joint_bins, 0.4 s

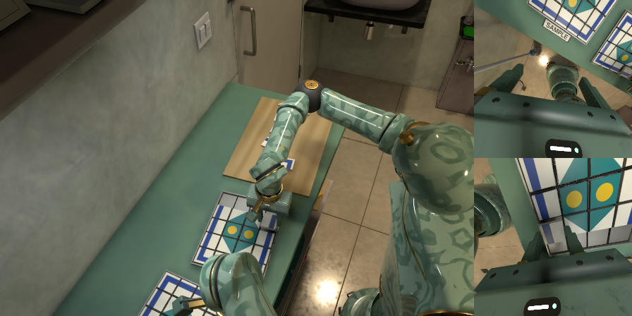R joints 111 32 -92 112 -119 108 -36, 470 -102 894, 0 0 -100, 99 -15 0, 43. L joints 151 48 -111 102 163 -121 93, 477 250 1087, 1 0 -100, 1 -100 0, 110. Torso joints 202. Base. Camera 391 454 1801, 17 -64 -75, -98 -18 -8

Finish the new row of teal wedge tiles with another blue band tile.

124 128 126 129 125 125 132 91 128 128 128 128 128 128 128 255 128 128 128 128
